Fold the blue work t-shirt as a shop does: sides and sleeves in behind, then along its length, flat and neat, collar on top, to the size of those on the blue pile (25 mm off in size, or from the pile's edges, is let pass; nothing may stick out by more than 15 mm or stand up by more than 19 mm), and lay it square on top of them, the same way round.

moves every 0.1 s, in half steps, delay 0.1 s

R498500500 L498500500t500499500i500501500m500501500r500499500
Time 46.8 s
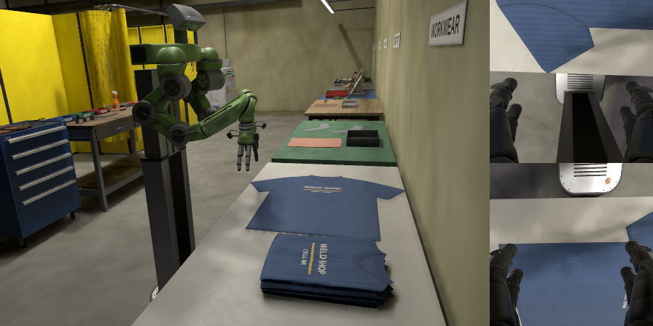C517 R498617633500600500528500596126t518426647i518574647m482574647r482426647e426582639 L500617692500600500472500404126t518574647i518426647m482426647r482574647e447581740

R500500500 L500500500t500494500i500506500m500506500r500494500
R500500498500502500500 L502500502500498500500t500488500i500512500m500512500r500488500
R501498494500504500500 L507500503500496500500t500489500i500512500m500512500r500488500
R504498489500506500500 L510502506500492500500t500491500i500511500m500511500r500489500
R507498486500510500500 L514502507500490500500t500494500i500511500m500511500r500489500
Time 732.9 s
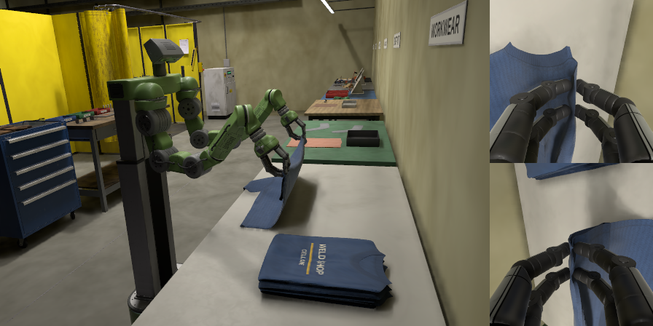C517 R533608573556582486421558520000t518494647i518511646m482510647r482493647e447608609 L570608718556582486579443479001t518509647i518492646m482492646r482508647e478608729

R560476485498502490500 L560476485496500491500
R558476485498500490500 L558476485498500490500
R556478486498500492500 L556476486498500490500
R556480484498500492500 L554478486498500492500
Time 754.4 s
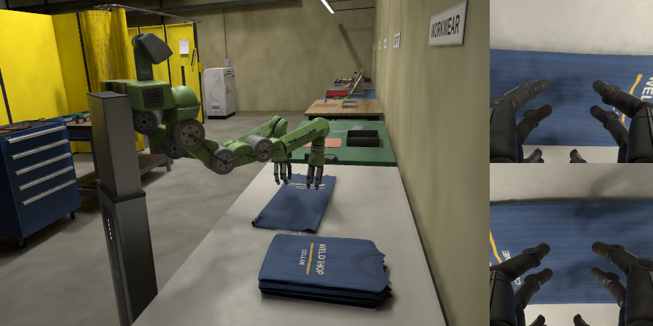C517 R571645636492600503467500406050t518467647i518533647m482533647r482467647e508591596 L539644653508600497533500594050t519533646i518467646m482467646r482533646e459605649

R503516512 L518518480
R502514508 L513514485
R499508504 L508510490
R497502503 L503506495
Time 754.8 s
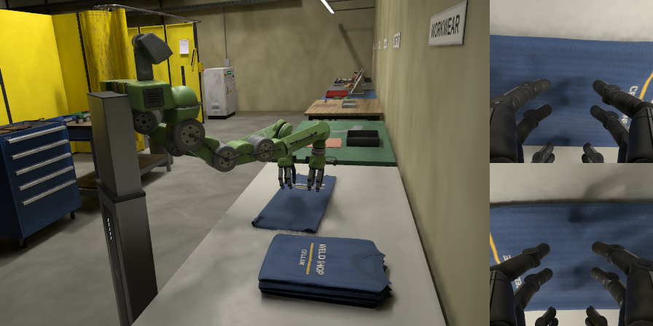C517 R572648638492600503467500406050t518467647i518533647m482533647r482467647e509591598 L543648649508600497533500594050t519533646i518467646m482467646r482533646e462604646

hold
R496500501
hold
hold
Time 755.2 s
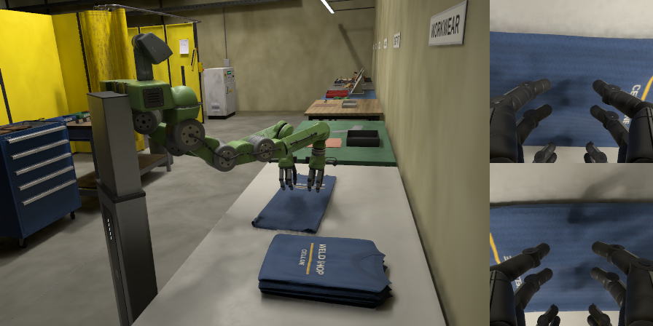C517 R572649638492600503467500406050t518467647i518533647m482533647r482467647e509591598 L544649648509600497533500594050t519533646i518467646m482467646r482533646e463604646

R496498499
hold
hold
L494498501
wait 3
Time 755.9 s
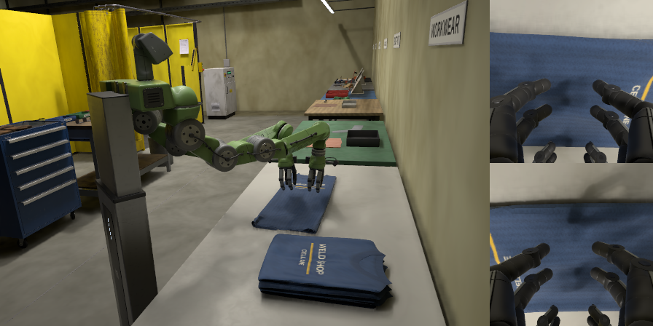C517 R572649638492600503467500406050t518467647i518533647m482533647r482467647e509592598 L543649648509600497533500594050t519533646i518467646m482467646r482533646e462604646

R496500501
R496502501 L496502501
R494506501 L495508503500500502500
R494510501 L495512503
R495516503 L495514503
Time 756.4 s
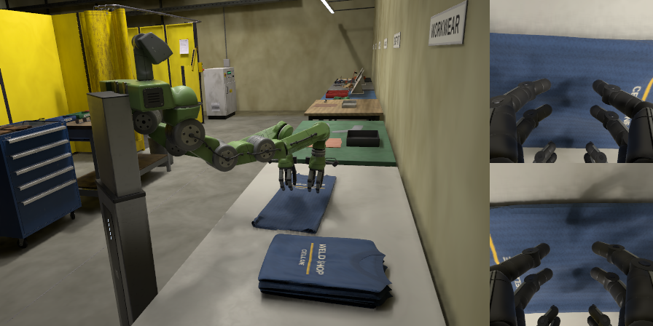C517 R572650639492600503467500406050t518467647i518533647m482533647r482467647e509592598 L543650649508600497533500594050t519533646i518467646m482467646r482533646e462604646

R495518503498500498500 L495518503498500500500
R496520501 L495520503
R496520501 L497522503
R496520501 L496522501
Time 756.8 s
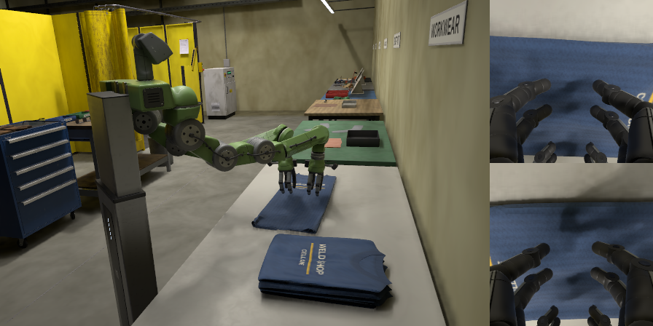C517 R571654639492600502467499406050t518467647i518533647m482533647r482467647e509594599 L543654649507600497533501594050t519533646i518467646m482467646r482533646e462605647

R496520501 L496520501
R496518499 L496518501
R498514498 L496516501
R496510499 L496510501
